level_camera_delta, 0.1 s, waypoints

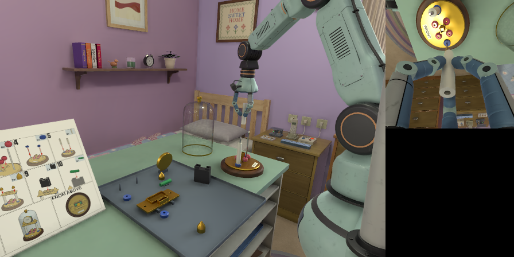R 225 204 985, 0 100 0, -24 0 97, 12, tips 0 -15 146, 10 6 146, -13 7 146. Base. Camera 1298, 1 27 96, 100 -3 0

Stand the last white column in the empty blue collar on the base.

R538503524500499501489t500510495i487495493m513492493 B501500500
